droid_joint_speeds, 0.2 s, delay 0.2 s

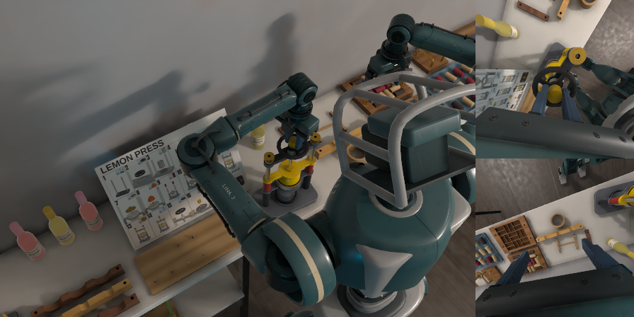R joints 118 73 -108 110 101 -96 41, 399 -361 331, 0 0 -100, 9 100 0, 102. L joints 93 9 -84 98 94 -96 -166, 384 -39 303, 0 0 -100, -97 -25 0, 25. Torso joints 483. Base. Camera -216 492 1321, 50 -29 -81, -52 -86 -1

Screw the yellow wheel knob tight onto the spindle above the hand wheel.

[0.00, 0.00, 0.00, 0.00, 0.00, 0.00, 0.00, 0.08, 0.00, 0.00, 0.00, 0.00, 0.00, 0.00, 0.00, 0.63, 0.000, 0.000, 0.000, 0.00]
